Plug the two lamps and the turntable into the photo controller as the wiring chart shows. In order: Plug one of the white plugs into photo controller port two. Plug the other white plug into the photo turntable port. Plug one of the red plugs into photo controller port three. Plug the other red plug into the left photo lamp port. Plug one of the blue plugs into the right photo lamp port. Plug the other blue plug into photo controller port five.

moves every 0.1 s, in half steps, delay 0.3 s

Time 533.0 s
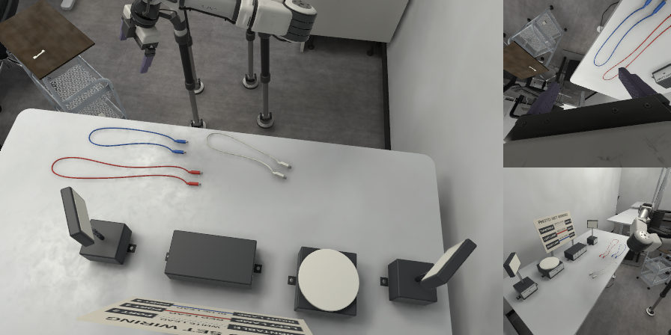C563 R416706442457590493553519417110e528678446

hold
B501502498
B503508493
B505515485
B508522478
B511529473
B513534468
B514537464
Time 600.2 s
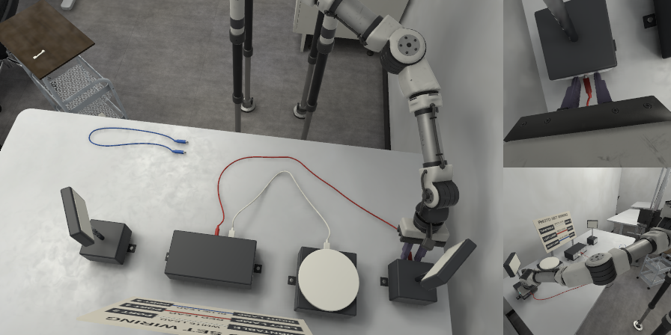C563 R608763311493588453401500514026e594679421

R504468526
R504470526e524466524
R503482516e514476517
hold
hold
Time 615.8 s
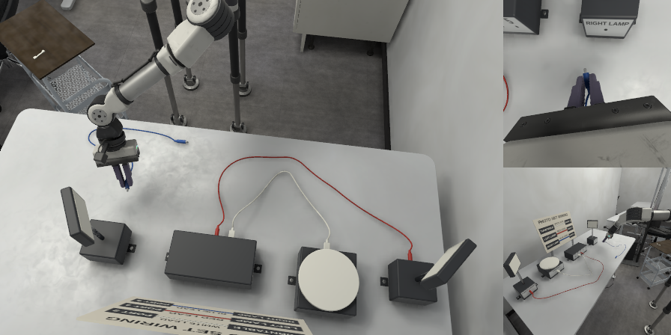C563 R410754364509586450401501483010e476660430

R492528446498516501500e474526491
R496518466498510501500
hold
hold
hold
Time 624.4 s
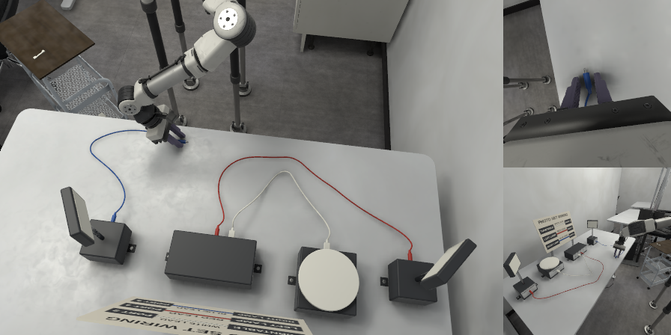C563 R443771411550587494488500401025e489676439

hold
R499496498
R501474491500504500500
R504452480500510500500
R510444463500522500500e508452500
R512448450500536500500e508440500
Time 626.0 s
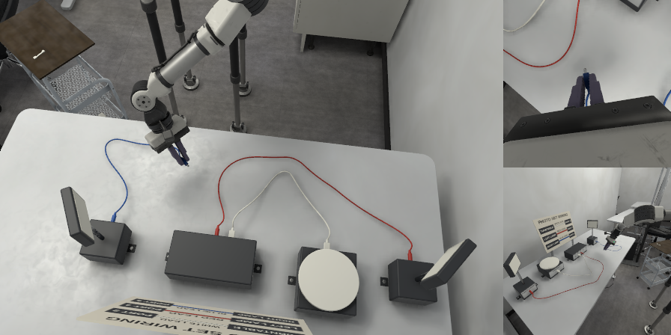C563 R450752380532586461422500437010e497653444

R521510433500556500500e503496503
R517512432501552502500
R509516434500540500500
R503520436498528501500e486544483
R496526439500520500500e482554483
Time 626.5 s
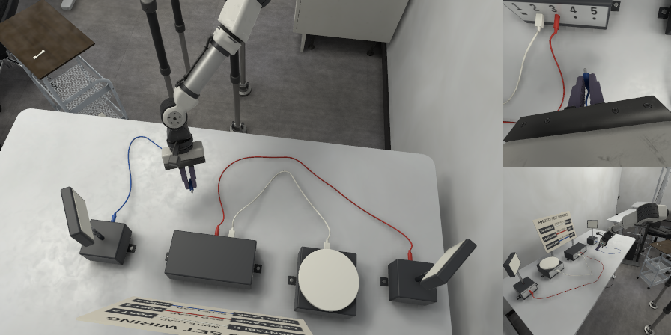C563 R456754361509586450401501484010e499651446

R495528445500516500500
R494518466500510500500
R499506490
hold
hold
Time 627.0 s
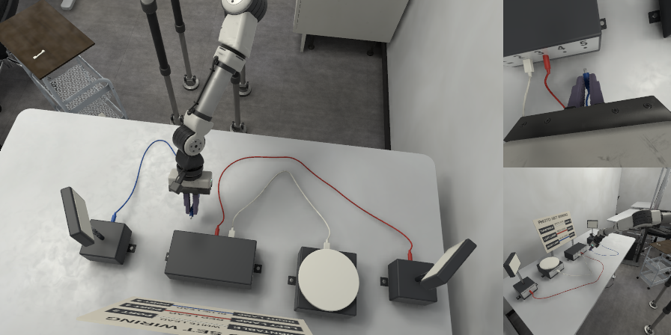C563 R456760343495587450401500511010e495661442

hold
hold
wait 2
R493508485500502500500
R487514473500504500500
R487512471
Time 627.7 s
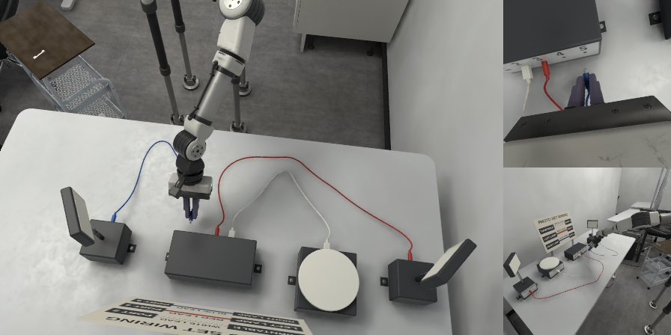C563 R456761342494586450401500512010e494663441

R494502475e479510486
R498500480e482504489
R499500484
R497500484
R497498482
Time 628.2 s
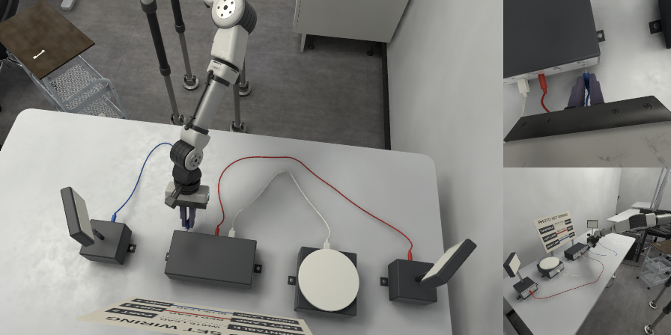C563 R454763336493587450401500514010e489667438

R496498480
R496500480
R496498480
hold
hold
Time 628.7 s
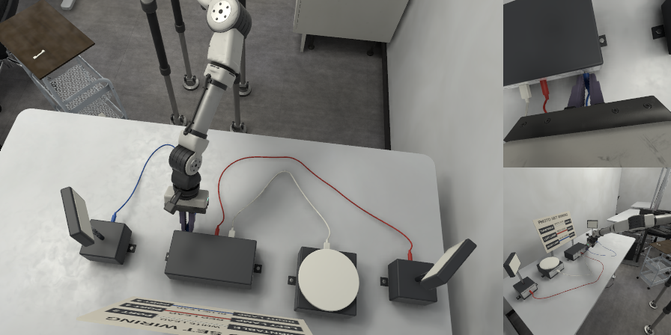C563 R454763333494587452401500514010e486669436

R497498497
R499498504
R500500506
hold
hold
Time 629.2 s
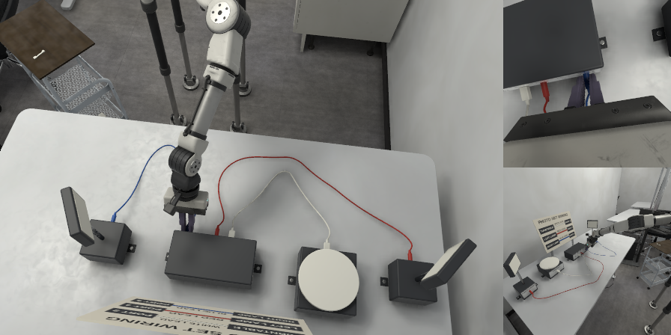C563 R454763332494587451401500513010e486669436

R498498501
R497498497500500500516
R497498497500500500500
hold
R499500498
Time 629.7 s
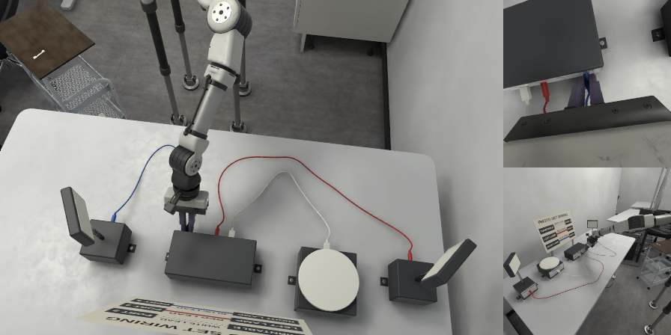C563 R454763332493586450401500514010e486669436

R501498502
R503482516
R505462530e530456516
R505452544e537438524
R506448553e541434531
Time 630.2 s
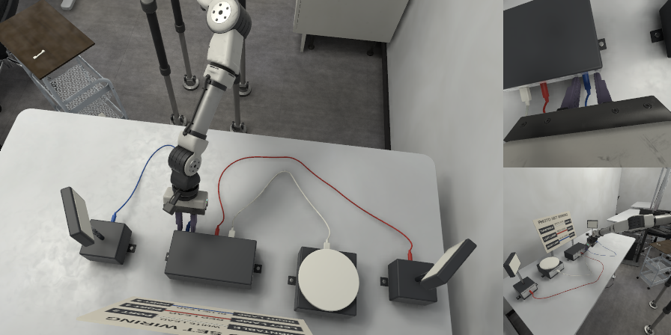C563 R453763332493586450401500514026e486669436

R507448563e543434537
R508444567
R509444570
R507442571
R507444571
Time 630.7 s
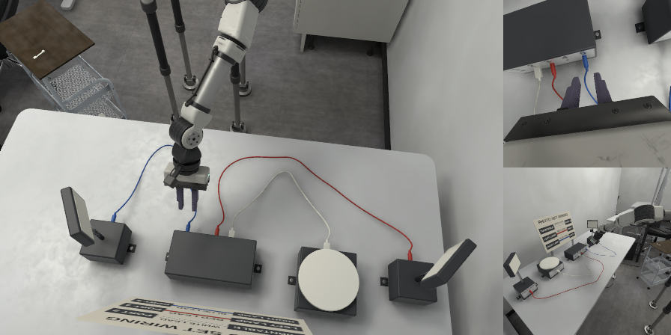C563 R455749346494586450401500514026e496654443

R506448565e538464555
R504468541e528490537
R502490514
hold
hold
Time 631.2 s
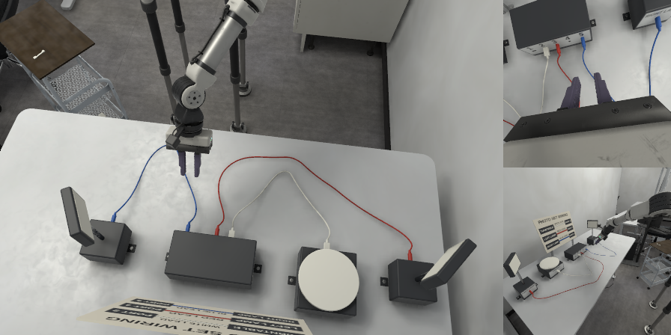C563 R458734364493586450401500513026e507639457

hold
hold
hold
hold
hold
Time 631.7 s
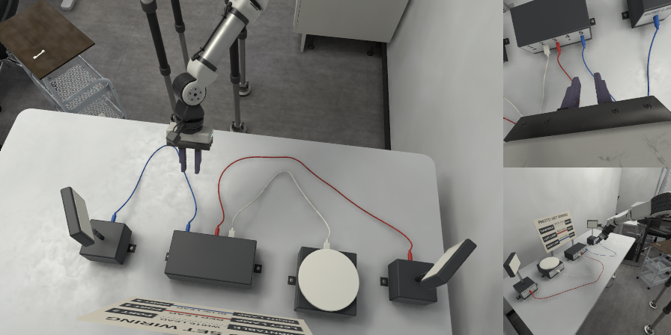C563 R458734365493586450401500514026e508640459

hold
hold
hold
hold
hold
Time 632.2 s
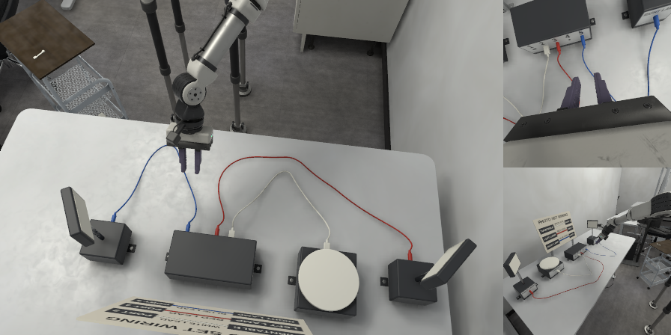C563 R458734365493586450401500514026e508640459

hold
hold
hold
hold
hold
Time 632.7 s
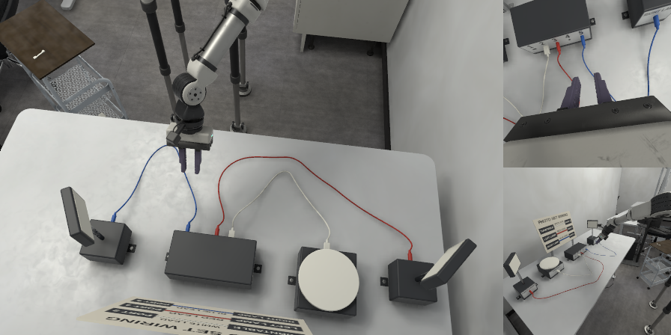C563 R458734365493586450401500514026e508640459

done
